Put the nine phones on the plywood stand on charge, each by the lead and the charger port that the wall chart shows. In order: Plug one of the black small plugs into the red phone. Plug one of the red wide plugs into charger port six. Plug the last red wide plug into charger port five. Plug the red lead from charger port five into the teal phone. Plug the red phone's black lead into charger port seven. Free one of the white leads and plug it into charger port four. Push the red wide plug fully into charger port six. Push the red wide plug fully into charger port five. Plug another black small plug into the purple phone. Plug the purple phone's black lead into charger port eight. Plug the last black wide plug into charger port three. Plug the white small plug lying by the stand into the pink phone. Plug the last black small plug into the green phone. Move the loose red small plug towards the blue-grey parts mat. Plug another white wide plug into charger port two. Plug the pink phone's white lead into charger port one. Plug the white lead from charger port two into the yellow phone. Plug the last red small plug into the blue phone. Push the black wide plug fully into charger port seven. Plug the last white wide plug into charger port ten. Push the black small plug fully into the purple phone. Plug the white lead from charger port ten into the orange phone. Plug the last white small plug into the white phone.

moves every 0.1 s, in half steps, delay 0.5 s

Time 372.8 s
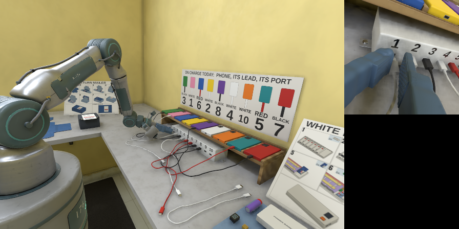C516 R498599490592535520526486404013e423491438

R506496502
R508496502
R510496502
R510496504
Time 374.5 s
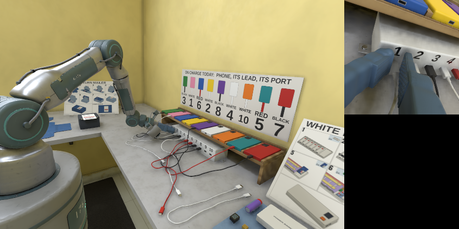C516 R501599492591535520526486404013e425492438

R470458491
R459466486
R447482484
R439492483
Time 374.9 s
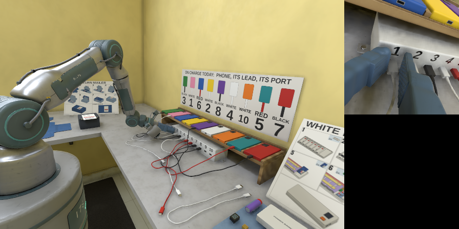C516 R501599491592535520526486404018e425492438

R441494483
R443492484
R445492480500502500512
R466496460502510500500
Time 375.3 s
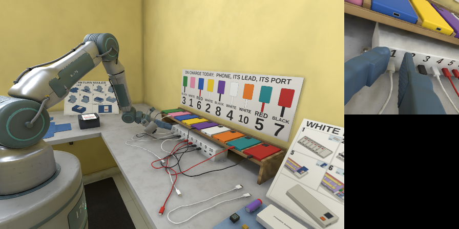C516 R495593490592535520526486404018e421486436

R488498441502522500500
R503500434502530500500
R503498436502534498500
R501500436504536498500
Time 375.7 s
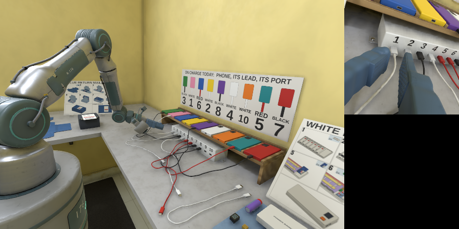C516 R483592486592535520526486404018e413483436

R499498436504536498500
R499498436502536498500
R499500436502536498500
R499500436502538498500
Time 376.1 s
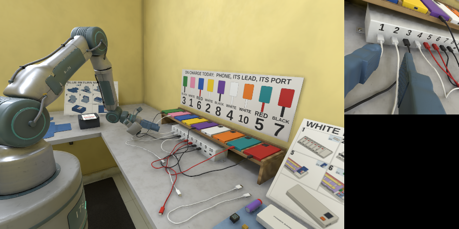C516 R479591476593535509514487402030e410481436

R499500436502538498500
R499498436502536498500
R499498436502536498500
R499498438502536498500
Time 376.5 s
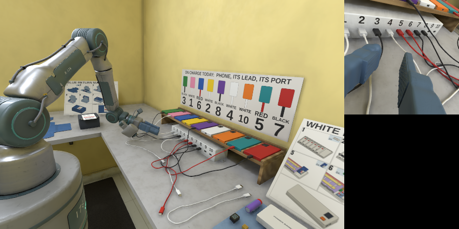C516 R479592464593534486489490401030e410483436

R499500438502536498500
R499502438502536498500
R499502438502536496500
R499504440502536496500
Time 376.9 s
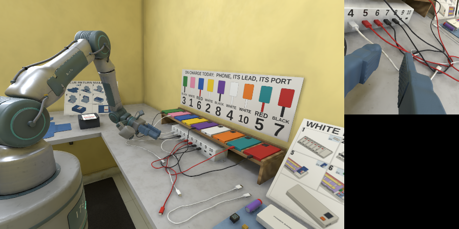C516 R479592451587533463464491407030e413484437

R501508440500534498500
R504518448500528498500
R508526458500522498500
R505518476
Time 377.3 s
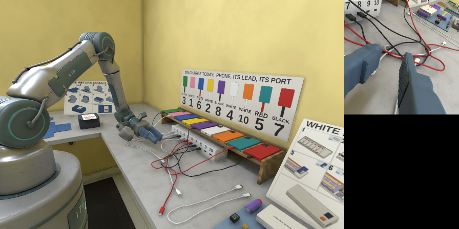C516 R479593438575533443441493419030e418486436

hold
hold
hold
hold
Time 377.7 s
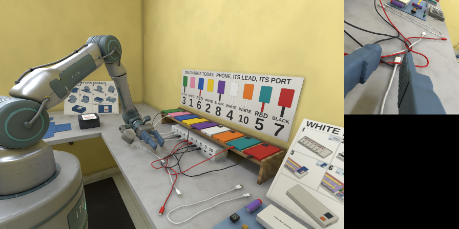C516 R480595427560532427424495435030e425489436

hold
R508504492494500510482
R519510487487500519500
R523514485483502523500
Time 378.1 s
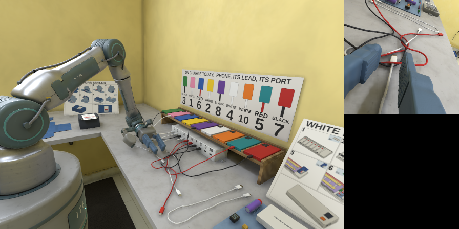C516 R481598424557532424421496439030e428491436

R521514485483500521500
R509518488489500514500
R500518492
R494518496
R496514498500498500488
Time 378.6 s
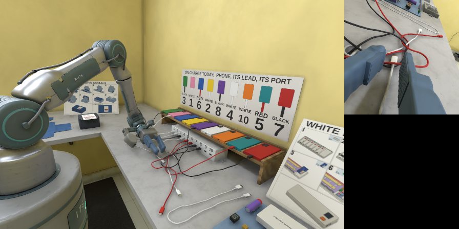C516 R483599423555532423421488439014e430493436

R498508498
R502508500
hold
R500502500
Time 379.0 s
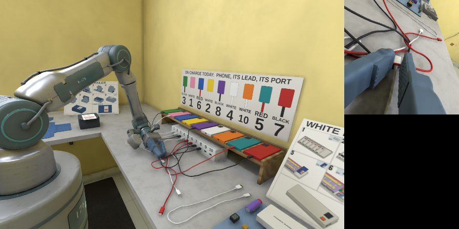C516 R485603421551531420423475442012e434497437

hold
hold
R498498500512500509500
R498494502523500517500
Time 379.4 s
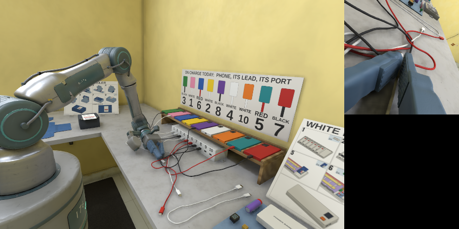C516 R486605421551531420423475441001e434499437

R496490504531500521500
R494484504531500523500
R494480504531500523500
R494478504531502523500
